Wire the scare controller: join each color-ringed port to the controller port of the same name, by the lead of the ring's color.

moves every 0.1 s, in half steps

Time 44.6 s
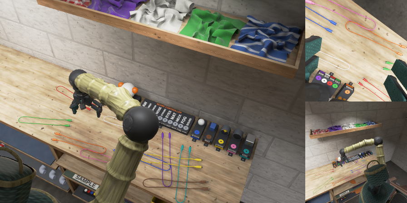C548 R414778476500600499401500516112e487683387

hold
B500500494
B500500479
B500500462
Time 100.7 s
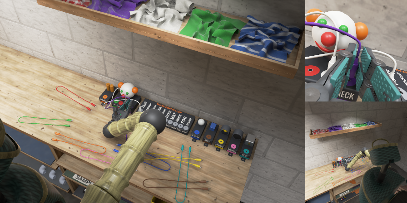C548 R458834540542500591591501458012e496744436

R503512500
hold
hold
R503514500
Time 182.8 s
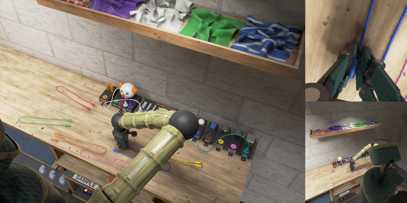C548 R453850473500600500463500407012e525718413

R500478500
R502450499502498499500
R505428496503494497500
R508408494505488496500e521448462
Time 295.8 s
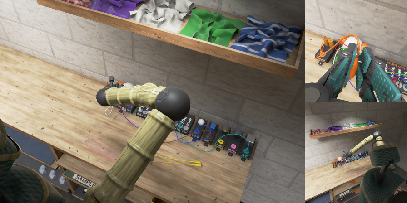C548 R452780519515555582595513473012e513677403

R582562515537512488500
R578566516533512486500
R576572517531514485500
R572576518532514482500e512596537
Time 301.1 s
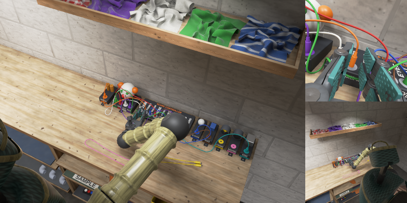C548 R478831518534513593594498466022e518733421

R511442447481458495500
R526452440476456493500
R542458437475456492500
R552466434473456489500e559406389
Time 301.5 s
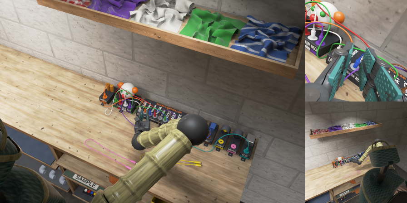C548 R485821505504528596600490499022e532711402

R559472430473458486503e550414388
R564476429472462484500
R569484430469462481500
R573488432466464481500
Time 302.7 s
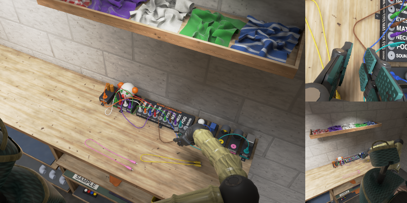C548 R533817461473588539559483579025e559703337

R581516435468468477500e497492500
R583522437470468476500e495490512
R581526441471468475500e492484522
R576532445474466472500e490484529
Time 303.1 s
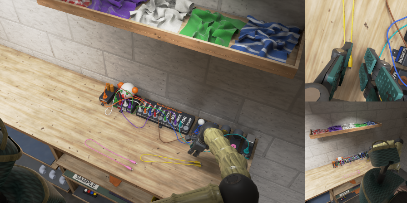C548 R551823448482597515536492593025e558701337

R563536453477466472500e488484539
R546538467481470474500e487486544
R527532483488476479500
R514522491491484486500
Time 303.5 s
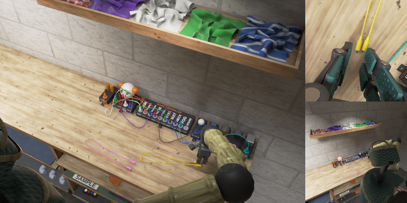C548 R559831442497600502515499599025e556699345

R506510495495492491500
R500504497
hold
hold
hold
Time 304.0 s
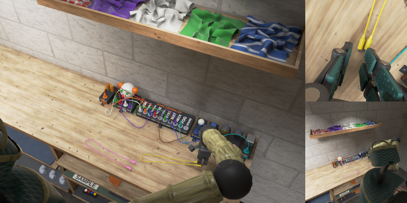C548 R560832441500600500513500599025e555698348

hold
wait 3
R503506500
R510518502500500500495
R521536506
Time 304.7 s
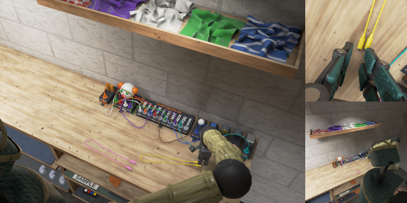C548 R561834442500600500513500599020e555699349

R528552508499500498496e506534526
R524560507e506538526
R514558504e503534526
R495542504
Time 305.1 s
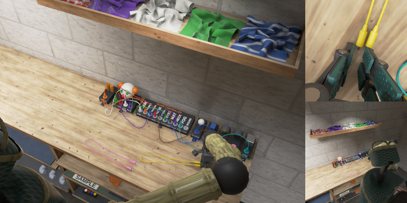C548 R566847443500600499513501599019e556707355

R477526503
R461514503
R453514503500498500500
R450512502e491492520
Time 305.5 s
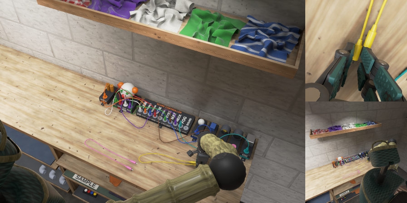C548 R559848444500600501513499599018e555706358

R450512502e491494520
R460514502e491496523
R469514500e494500521
R480514498
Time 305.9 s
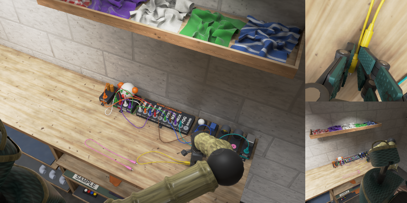C548 R552849445500600501513499599017e554704361

R492514496497500500480
R496512495
hold
hold
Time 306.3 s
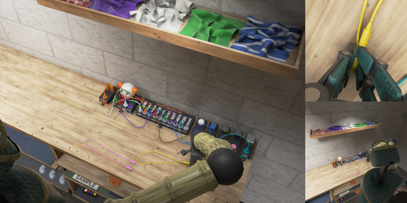C548 R552849446500600501514499599012e553704362

hold
hold
R496506495
R497498497
R509496498
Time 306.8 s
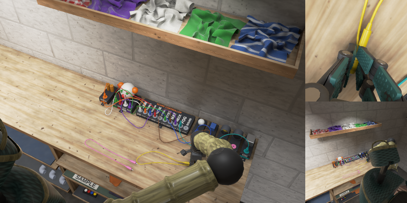C548 R551848445500600500514500599012e553704362

R524494498
R533494496
R535498495e510512481
R527502496
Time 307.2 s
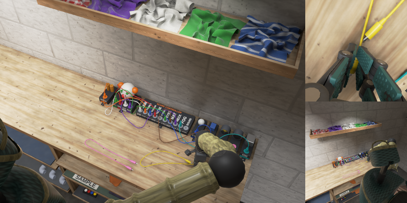C548 R558848445500600500513500599012e555705359

R519504498
R507502499
hold
hold
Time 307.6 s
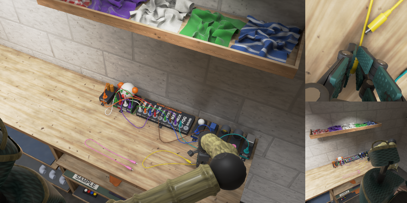C548 R561849444500600500513500599012e555706358

hold
R500500500500500500510
hold
hold
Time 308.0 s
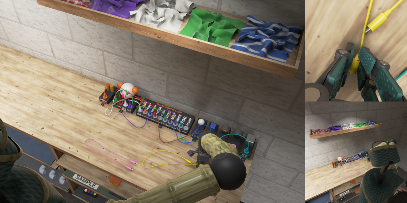C548 R561848444500600500513500599023e555707358

hold
hold
hold
R497498500
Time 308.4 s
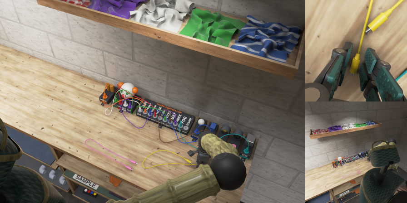C548 R561849444500600500513500599025e555707358

R496500501500498500500
R493504501500496500500
R491506502500494500500
R491506502500494500500
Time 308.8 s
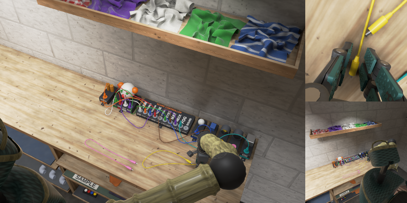C548 R560850445500600500511500599025e555707359

R491506502
hold
hold
R497502500500500500490
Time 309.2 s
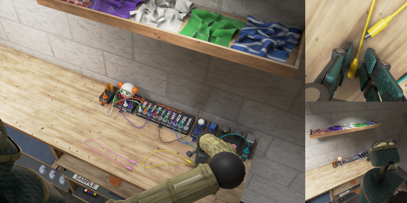C548 R559850445500600500509500600025e555707360

R497502500500500500490
R497502500500500500490
R498502501500500500485
hold
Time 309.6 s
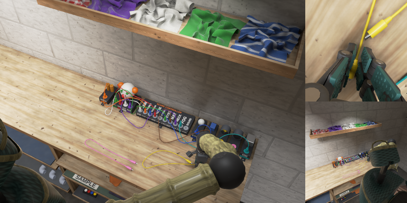C548 R559850445500600500509500600012e555707360

hold
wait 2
R500490500
R500478500502500499500
R498456501507506502500e506486464
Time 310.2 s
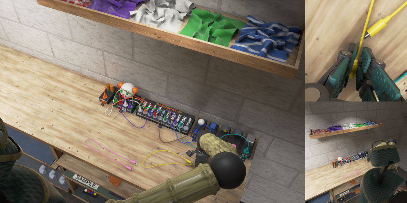C548 R559848445500600500509500600011e555706359

R498440501514512507500e513486435
R501436502523520512500e520494411
R503444503531528516500e524508397
R506448508534532516500e523520393
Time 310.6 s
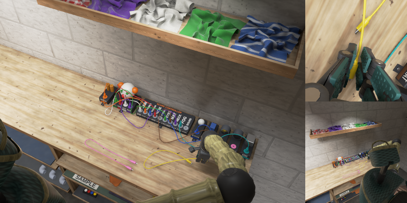C548 R559835445493598517524485596011e559704341

R506450511535532518500
R510452512535530518500
R513454513537530516500
R514456514537530516500
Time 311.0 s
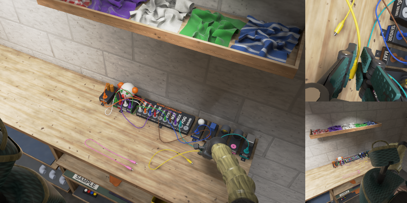C548 R562825448489589545549466580011e562711320

R517456517537530516500e507546424
R521458519535532518500e505546434
R522460521535530518500e502540446
R525464524537530516500e501530460
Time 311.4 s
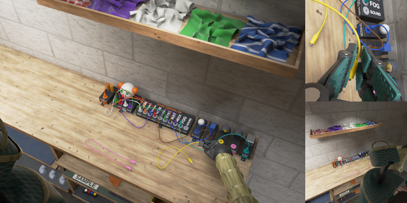C548 R567814453492570571573455552011e564722303

R529466525537530516500e499508480
R531470529537530516500e496468514
R534472532537530516500e495448541
R535476533536530515500e497460549
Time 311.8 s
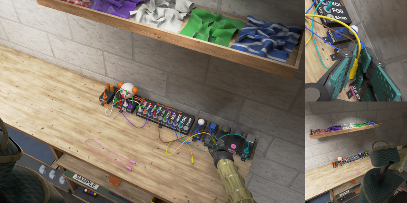C548 R574809459501550587586455525011e563717307

R534482534535530518500e501490546
R538490536537530519500e506516539
R538496536537528519500e509530542
R538506533534528519500e509534545
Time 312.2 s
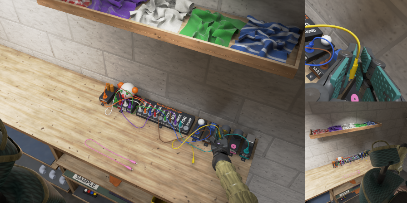C548 R582806466516527595594466494011e564718316

R535514530532528520500
R530520530531526521500
R523524531531526521500
R516538528528524521500
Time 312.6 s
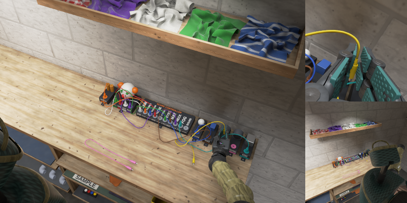C548 R590810473532508594594486469011e565725329

R510556525524522519500
R504568517516516513500
R499572508507508505500
R496558498
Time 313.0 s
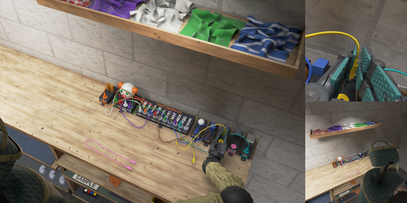C548 R592824476543500590590500457011e564734344

R494536489
R493516488
hold
hold
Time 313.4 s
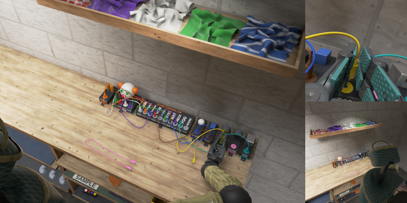C548 R591829474543500590590500457011e564736345

hold
hold
hold
hold
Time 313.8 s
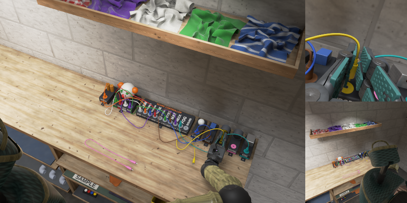C548 R591829475543501590590500457011e564736345

R498500501
R498506501
R500514503
R500520503
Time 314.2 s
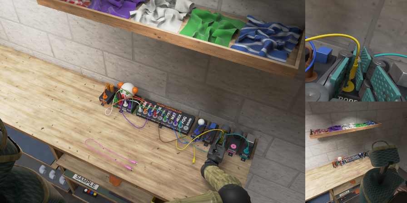C548 R591831475543501590590500457011e564737346

R498524504
R497520503
R500512500
R501510502
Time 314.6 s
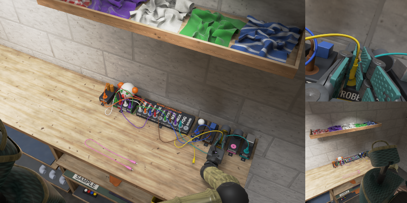C548 R591834475543500590590500457011e563739349

hold
hold
R501514502
R501520502
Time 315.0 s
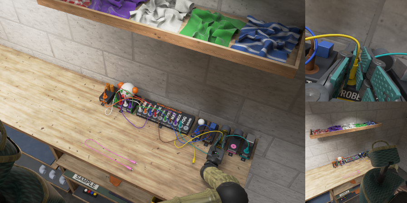C548 R591835475543500590590500457011e563740350

R501526502
R501526502
R501524502
hold
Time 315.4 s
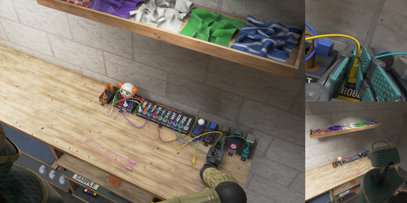C548 R591836475543498590590500457011e563741351

hold
R501516502
R501510502
R501502502
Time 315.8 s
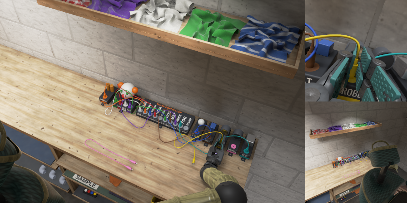C548 R591836475543499590590500457011e563741351

R501496502
hold
hold
R498496501500500500511
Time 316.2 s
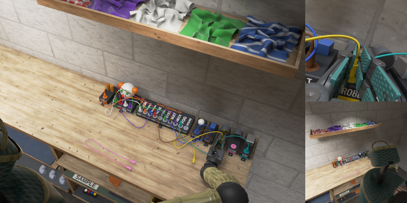C548 R591836475543501590590500457011e563740350

hold
hold
hold
R496498495
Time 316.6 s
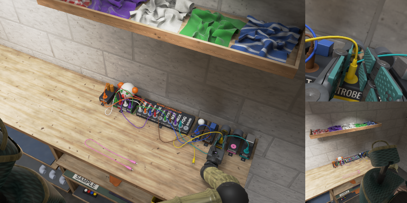C548 R591835475543501590590500457023e563739350

R491496486
R485490469499502498500
R474482449496506498500
R466464443490516498500e509470438
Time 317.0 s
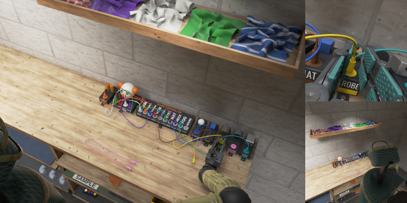C548 R588833467547503588589498454023e565736339

R461446447480528498500e504452448
R456442456470534501500
R449452464462532508500
R446462469460526515500
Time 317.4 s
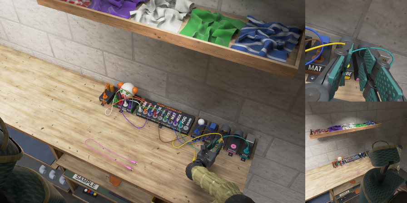C548 R579823458563520575578489438023e565726333

R446474475458520522500
R448486481456514526500
R452496485455508527500
R454500489455504530500
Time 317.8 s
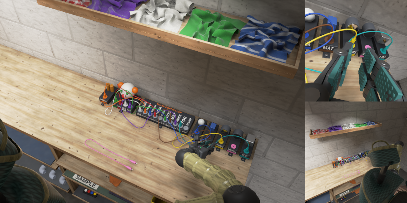C548 R568820453563553557574481435023e561710335

R454502491456500531500
R457504492457496533500
R458508493460492533500
R462510495463490533500e453426559
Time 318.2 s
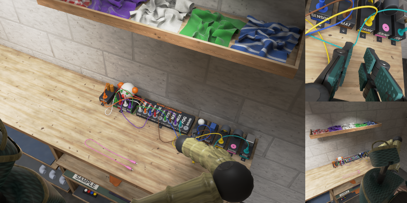C548 R559821450546581537580480444023e553691345

R466514497463488533500e477468538
R467518498464486532500e503510516
R472526497466482534500e513532513
R476528499468478534500
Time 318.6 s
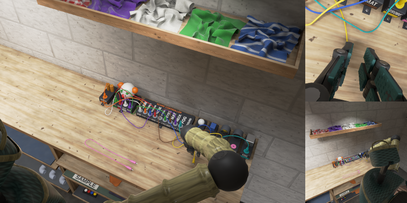C548 R552826449522596517590487458023e551690350

R480528501473478530500
R487524500479480525500
R493516498486486517500
R496510498492492509500
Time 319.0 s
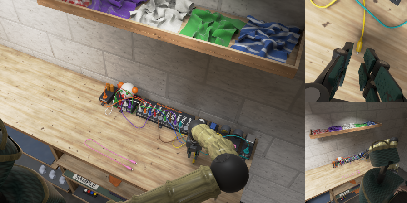C548 R548831449502600502596499473023e554699353

hold
R498500501498500501500
hold
hold
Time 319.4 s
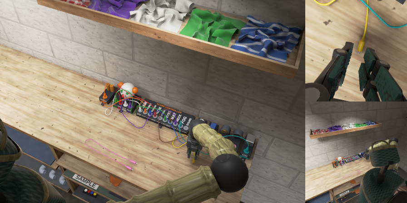C548 R548831449500600500597500474023e554700354

hold
R501508504500498500500
R505518509
R512538518500498500500
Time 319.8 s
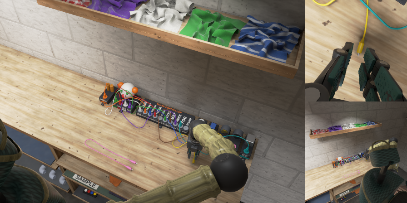C548 R549833450499600500597501475023e555702355

R519554526502496499500
R515564521
R509560514502498499500
R504544505
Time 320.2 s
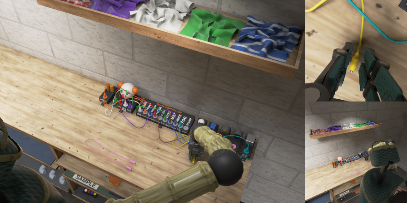C548 R552846455500600500597500477023e554709364

R501526502
R497512500
R497502500500500500500
R499502498500500500478
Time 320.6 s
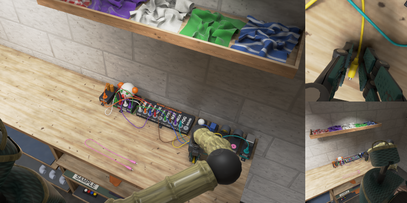C548 R552850455500600500597500477022e554711365

hold
hold
hold
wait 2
R500490500
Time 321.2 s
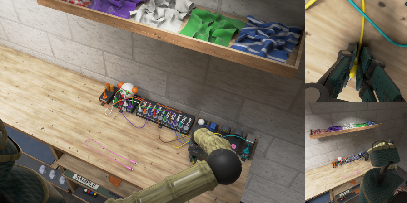C548 R552850455500600500597500477012e554711365

R497476497
R486458486
R470448470500502497500
R449450451500504497500
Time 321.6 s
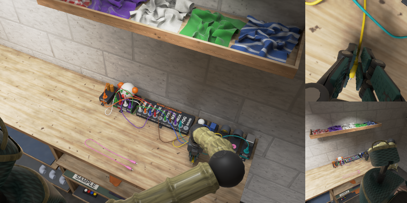C548 R550842451501600501597499477012e554706360

R434458435502506499500
R427462433503506497500
R422458440505506496500e487444462
R416454452506508495500e481440471
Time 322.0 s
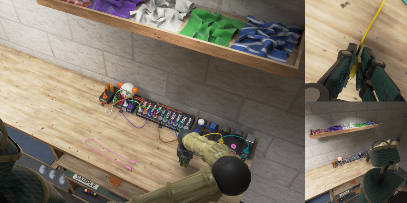C548 R535833438504600505596498473012e553694349

R413448463509508492500e478442479
R412442487518508488500e471438493
R415440513524508482500e468446511
R426444543532506479500e473464527
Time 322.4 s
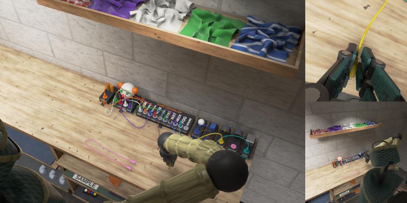C548 R516821434514597517594492466012e547682347

R439450568538504477500e485488538
R452458586543502477500
R462464596546502477500
R473468603546500477500
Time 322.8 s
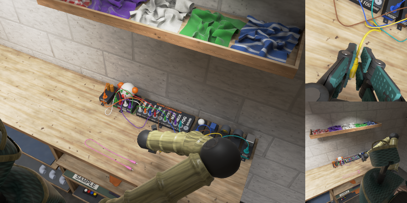C548 R505811452531584545591487460012e545682358

R480474605546498477500
R485480608545498479500
R491484609546498480500
R497490609544496482500
